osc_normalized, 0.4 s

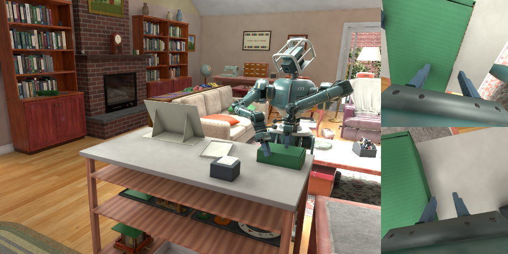R 633 -19 72, 23 40 -89, 97 -13 19, 40. L 467 58 91, 4 1 -100, -100 2 -4, 68. Base. Camera 2139 258 608, -86 -43 -26, -45 89 2

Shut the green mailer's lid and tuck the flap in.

[0.000, 0.000, 0.000, 0.000, 0.000, 0.000, 0.28, -0.004, -0.001, -0.037, -0.001, 0.033, 0.002, -0.29, 0.000, 0.000, 0.000]
